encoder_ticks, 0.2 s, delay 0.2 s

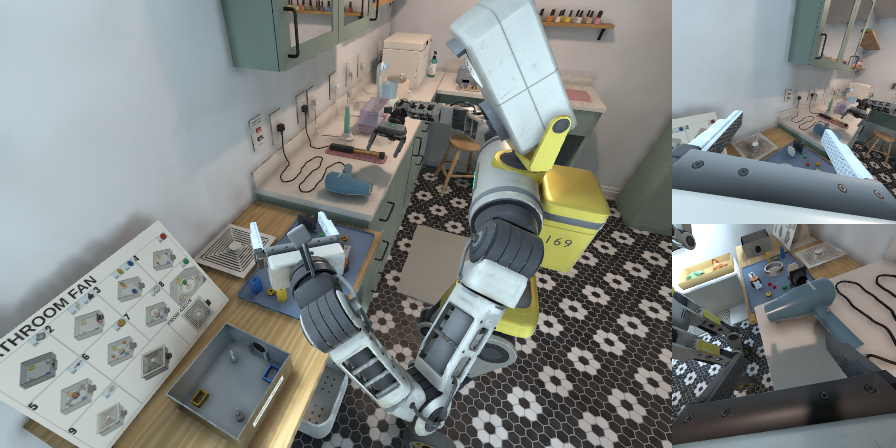R joints 66 69 -72 45 -40 97 -106, 443 -466 182, 14 81 -57, 98 -17 0, 110. L joints 15 39 41 119 -76 80 -31, 405 325 419, 69 -73 -3, -73 -68 -9, 110. Torso joints 460. Base. Camera 171 679 773, 29 -71 -64, -92 -38 0
2799,2837,1228,2563,1595,3150,838,110,2217,2492,2509,3398,1184,2954,1695,110,460,0,0,2048

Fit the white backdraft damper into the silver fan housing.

2798,2837,1228,2563,1595,3151,838,110,2328,2502,2293,3342,1207,2910,1658,110,460,0,0,2048
